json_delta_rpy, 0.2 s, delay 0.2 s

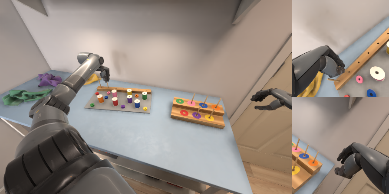R 758 -81 179, 23 44 -87, 71 53 46, 23, tips 17 27 123, 25 66 125, 6 66 125, -14 67 121. L 473 750 104, -1 0 -100, -91 -41 1, 0, tips 17 -38 124, 24 -52 125, 6 -52 125, -13 -40 66. Base. Head 41 40. Camera 115 56 548, 58 50 -64, 66 -75 0

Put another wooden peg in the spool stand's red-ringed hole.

{"right": {"grip": 0.24}, "left": {"position": {"x": 0.0, "y": 0.3, "z": 20.8}}}
